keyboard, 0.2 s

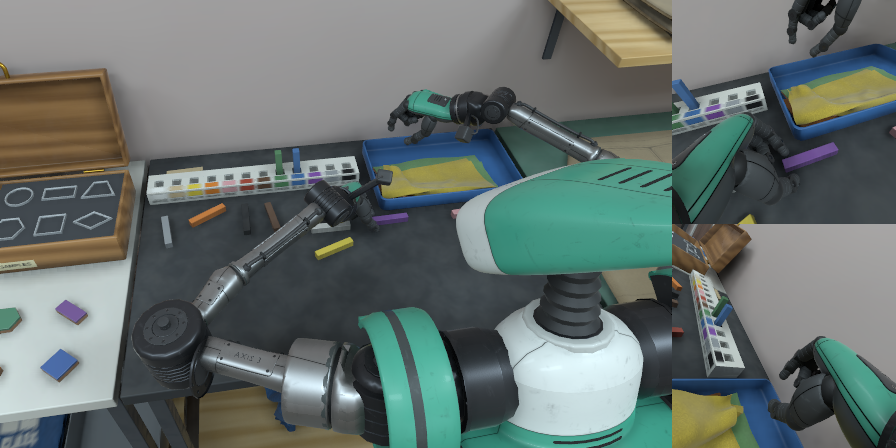R 145 689 949, -41 88 24, -77 -48 43, 17, tips 15 24 124, 15 69 126, 6 43 74, -10 40 66, -21 39 59. L 80 777 773, 49 87 10, 18 1 -98, 14, tips 15 -26 125, 16 -67 125, 7 -44 74, -10 -40 66, -21 -39 59. Base. Camera 1593, 1 72 70, 100 -1 0

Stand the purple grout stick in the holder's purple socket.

L> x4 thumb 0 -4 1 index 0 3 0
